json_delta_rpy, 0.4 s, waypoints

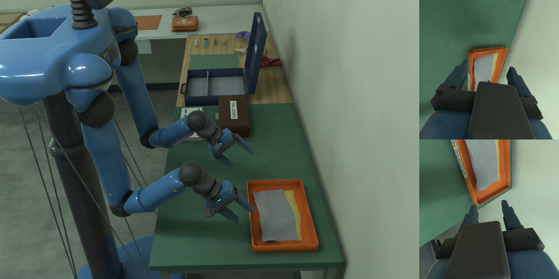R 501 -311 141, 68 0 -74, 74 0 68, 55. L 507 -18 142, 67 0 -74, 74 0 67, 88. Base. Camera 453 -1264 1070, -4 83 -56, 100 1 -5

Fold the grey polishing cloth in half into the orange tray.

{"right": {"position": {"x": -22.3, "y": -15.2, "z": 23.3}, "rotation": {"roll": -0.1, "pitch": 0.1, "yaw": 0.0}, "grip": 1.00}, "left": {"position": {"x": -18.7, "y": 54.5, "z": 23.5}, "rotation": {"roll": 0.3, "pitch": 0.1, "yaw": -0.2}, "grip": 1.00}, "base": {"forward": -0.1, "left": 0.5, "turn_left": 0.0}}
